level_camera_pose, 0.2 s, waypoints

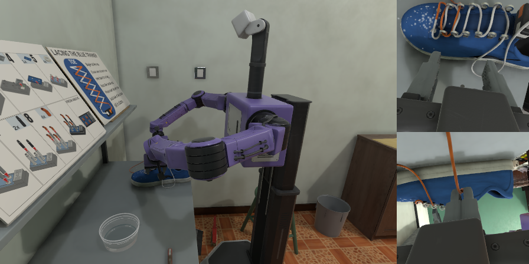R -183 492 1052, 29 56 -77, 93 0 36, 4. L -182 468 852, -14 79 60, 97 0 23, 60. Base. Camera 567, 1 31 95, 100 -2 0
R454623513529556423593500536004 L455617463486579560597500523060 B500500500

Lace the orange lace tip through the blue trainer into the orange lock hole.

R448611504529559425594499535000 L454617463
